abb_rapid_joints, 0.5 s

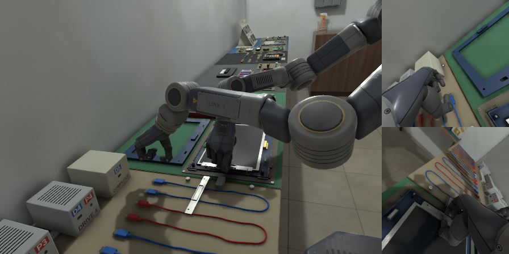R joints -9 57 -55 50 68 -63 -48, 518 153 8, 4 0 -100, 2 100 0, 4, tips 17 32 107, 18 60 108, 6 43 69, -10 41 62, -22 40 56. L joints 29 67 -70 54 46 -56 24, 704 227 55, 1 0 -100, -100 1 -1, 11, tips 17 -29 106, 17 -66 108, 7 -44 74, -10 -40 66, -22 -39 60. Torso joints 551. Base. Camera 374 761 444, 34 -84 -42, -94 -33 -10
T_ROB_R: MoveAbsJ [-8.5,57.0,-54.5,50.1,67.7,-63.1,-48.0], vmax, fine, tool0;
T_ROB_R: g_MoveTo 4.1;
T_ROB_R: Set_thumb [17.5,32.4,106.5];
T_ROB_R: Set_index [18.3,59.6,108.1];
T_ROB_R: Set_middle [6.1,43.3,68.6];
T_ROB_R: Set_ring [-9.7,40.6,61.7];
T_ROB_R: Set_little [-21.6,40.2,55.5];
T_ROB_L: MoveAbsJ [29.3,67.4,-70.3,53.7,46.0,-56.4,23.7], vmax, fine, tool0;
T_ROB_L: g_MoveTo 11.0;
T_ROB_L: Set_thumb [17.2,-28.6,106.0];
T_ROB_L: Set_index [17.4,-65.7,107.6];
T_ROB_L: Set_middle [6.7,-43.5,73.8];
T_ROB_L: Set_ring [-9.8,-40.0,66.0];
T_ROB_L: Set_little [-21.6,-38.8,59.6];
Set_torso [551.3];
Set_base [0.0,0.0,0.0];

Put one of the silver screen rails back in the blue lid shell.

T_ROB_R: MoveAbsJ [-8.6,56.8,-54.4,49.6,67.8,-62.7,-48.5], vmax, fine, tool0;
T_ROB_R: g_MoveTo 0.0;
T_ROB_R: Set_thumb [17.6,35.7,104.4];
T_ROB_R: Set_index [18.5,54.8,105.7];
T_ROB_R: Set_middle [6.1,43.3,68.5];
T_ROB_R: Set_ring [-9.7,40.0,62.4];
T_ROB_R: Set_little [-21.3,40.2,55.4];
T_ROB_L: g_MoveTo 11.5;
T_ROB_L: Set_thumb [17.2,-28.5,106.0];
T_ROB_L: Set_index [17.6,-65.8,107.4];
T_ROB_L: Set_middle [6.7,-43.6,73.9];
T_ROB_L: Set_ring [-9.8,-40.1,66.2];
T_ROB_L: Set_little [-21.5,-38.7,59.8];
Set_base [-0.1,-0.1,0.0];
